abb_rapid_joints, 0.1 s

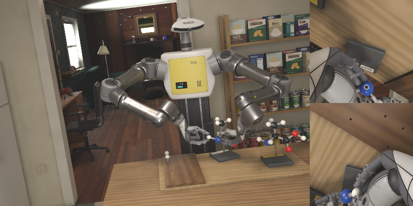R joints 74 41 -92 93 -65 35 -48, 530 91 133, -10 97 -24, -4 -24 -97, 11, tips 16 35 134, 25 63 135, 5 60 135, -11 47 60. L joints 53 49 -53 86 121 -99 132, 544 161 127, -42 -89 -20, 48 -40 78, 32, tips 15 -27 134, 25 -74 136, 7 -76 135, -11 -44 72. Torso joints 814. Base. Camera 2174 164 648, -97 -18 -19, -16 98 -12
T_ROB_R: MoveAbsJ [73.9,40.8,-92.5,92.6,-65.4,35.1,-47.8], vmax, fine, tool0;
T_ROB_R: g_MoveTo 10.6;
T_ROB_R: Set_thumb [16.0,34.6,133.6];
T_ROB_R: Set_index [25.4,62.7,134.9];
T_ROB_R: Set_middle [5.3,60.1,134.5];
T_ROB_R: Set_ring [-11.1,46.7,60.3];
T_ROB_L: MoveAbsJ [53.0,49.5,-52.6,86.0,121.1,-98.6,131.8], vmax, fine, tool0;
T_ROB_L: g_MoveTo 31.7;
T_ROB_L: Set_thumb [14.7,-27.0,134.0];
T_ROB_L: Set_index [25.2,-74.3,135.5];
T_ROB_L: Set_middle [7.2,-75.6,135.4];
T_ROB_L: Set_ring [-10.9,-43.8,71.6];
Set_torso [814.5];
Set_base [0.0,0.0,0.0];

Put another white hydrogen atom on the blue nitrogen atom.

T_ROB_R: MoveAbsJ [73.5,40.3,-91.8,91.7,-64.3,36.7,-49.7], vmax, fine, tool0;
T_ROB_R: g_MoveTo 0.0;
T_ROB_R: Set_thumb [17.0,63.7,121.6];
T_ROB_R: Set_index [22.3,46.9,128.2];
T_ROB_R: Set_middle [5.4,45.7,126.7];
T_ROB_R: Set_ring [-11.1,46.8,60.3];
T_ROB_L: MoveAbsJ [53.3,49.1,-52.5,86.1,121.2,-98.4,132.3], vmax, fine, tool0;
T_ROB_L: Set_thumb [15.0,-27.0,134.0];
T_ROB_L: Set_index [25.2,-74.4,135.5];
T_ROB_L: Set_middle [7.1,-75.1,135.5];
T_ROB_L: Set_ring [-10.9,-44.0,71.2];
